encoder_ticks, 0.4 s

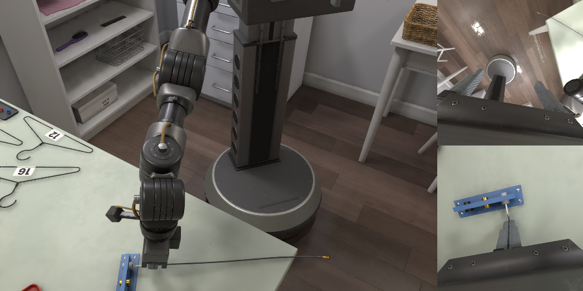R joints 58 25 1 24 -14 -84 -84, 654 -562 30, -5 -18 -98, -97 24 0, 1. L joints 153 -13 -132 86 -27 64 -156, 454 -54 457, 0 0 -100, 0 -100 0, 110. Torso joints 762. Camera 1093 -552 748, -70 22 -68, 29 96 0
2713,2328,2055,2326,1893,1094,1094,1,3792,1898,550,3029,1740,2775,273,110,762

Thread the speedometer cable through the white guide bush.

2705,2325,2056,2345,1889,1081,1103,0,3792,1897,550,3028,1740,2775,273,110,762
